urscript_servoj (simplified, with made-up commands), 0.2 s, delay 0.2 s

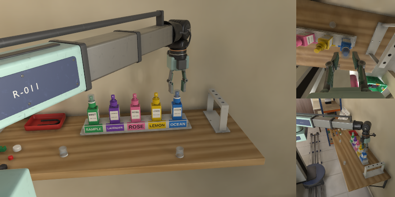R joints 37 90 175 175 0 -90 -48, 699 -483 171, 0 0 -100, 19 -98 0, 39. Torso joints 702. Camera -198 -315 530, 91 -5 -40, -7 -100 -3
servoj([0.6393, 1.5795, 0.175, 0.175, -0.0016, -1.5791, -0.8349])
rq_move(150)
set_torso([0.702])

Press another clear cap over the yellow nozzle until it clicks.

servoj([0.6910, 1.6277, 0.142, 0.142, -0.0019, -1.6272, -0.8866])
rq_move(142)
